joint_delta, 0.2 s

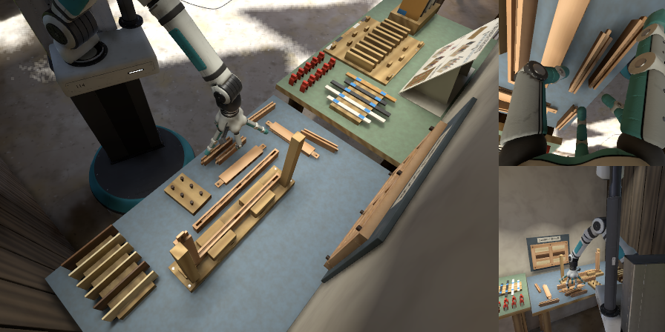R joints -39 39 101 10 38 -144, 469 370 90, -4 10 -99, -100 7 5, 73, tips 0 -45 147, 111 -35 131, 26 36 146, -26 36 146, -113 -36 129. Torso joints 649. Base. Camera 1062 98 934, -46 27 -85, 44 90 5

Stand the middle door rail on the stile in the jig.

R525544420455540393499t500500500i503499497m500500500r500500500l500500500
